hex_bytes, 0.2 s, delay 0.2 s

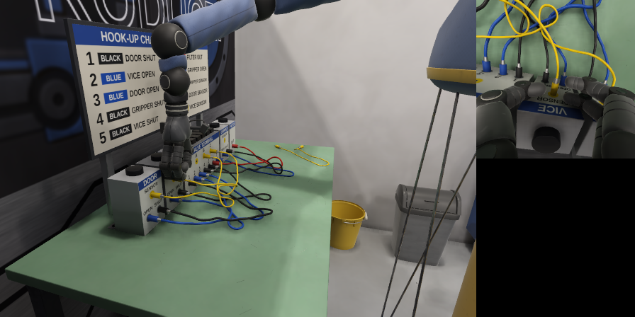R -165 327 780, -1 100 0, -18 0 -98, 29, tips 0 -28 159, 15 24 160, -15 24 160. Base. Camera 1287, 0 33 94, 100 0 0

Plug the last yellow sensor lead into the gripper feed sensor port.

90554A7DD800800886D14800800800800800800800800800800800800
